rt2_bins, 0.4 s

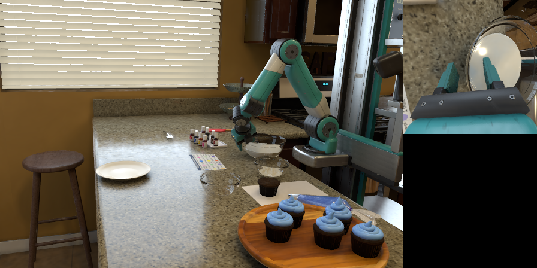R 493 -261 63, -37 -52 -77, -90 1 43, 50. Camera 1127 1115 473, -29 -93 -24, -96 29 3

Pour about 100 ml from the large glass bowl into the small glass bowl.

0 128 128 128 128 128 128 254
